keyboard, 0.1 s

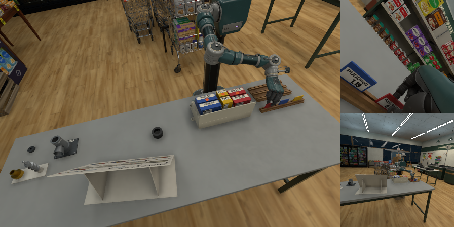R 480 732 611, -22 90 -38, 14 -36 -92, 4, tips 15 33 124, 16 61 125, 6 44 75, -10 40 67, -22 39 60. Base. Camera 1603, -9 78 62, 99 11 0

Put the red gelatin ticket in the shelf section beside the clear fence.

> x1 thumb 0 3 0 index 0 -2 0
